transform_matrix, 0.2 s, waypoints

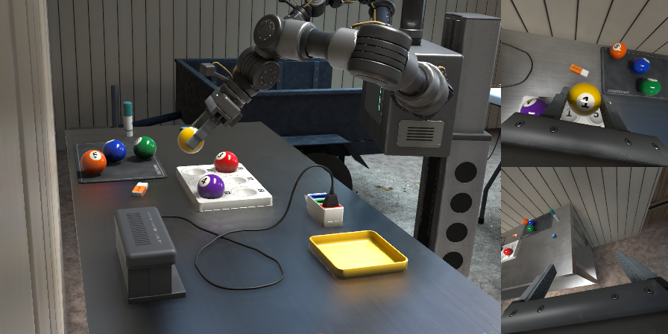R 413 -352 232, 71 34 -61, 30 -94 -17, 110. L 619 428 112, 67 10 -73, 16 -99 0, 56. Base. Camera 531 1714 470, -3 -95 -31, -100 2 3
right matrix: 0.631 0.304 0.713 0.413 0.063 -0.937 0.344 -0.352 0.773 -0.172 -0.611 0.232; gripper: 0.110
left matrix: 0.724 0.156 0.672 0.619 0.116 -0.988 0.105 0.428 0.680 0.002 -0.733 0.112; gripper: 0.056
base: 0.000 0.000 0.000

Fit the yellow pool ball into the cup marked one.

right matrix: 0.631 0.304 0.714 0.413 0.064 -0.937 0.343 -0.352 0.773 -0.171 -0.611 0.232
left matrix: 0.729 0.182 0.660 0.595 0.135 -0.983 0.122 0.444 0.671 0.001 -0.741 0.101; gripper: 0.046
